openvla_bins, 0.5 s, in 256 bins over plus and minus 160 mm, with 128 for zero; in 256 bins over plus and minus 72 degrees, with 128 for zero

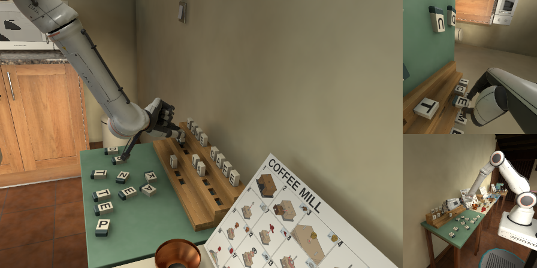R -83 -10 1079, 74 27 61, -45 -47 76, 12, tips 22 44 177, 21 90 178, 10 63 89, -15 61 80, -31 59 73. Base. Camera 620, 8 -89 -46

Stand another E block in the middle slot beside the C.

129 130 128 134 134 130 0 128 127 128 128 129 128 128 128 128 128 128 128 128 128 128 128 128 128
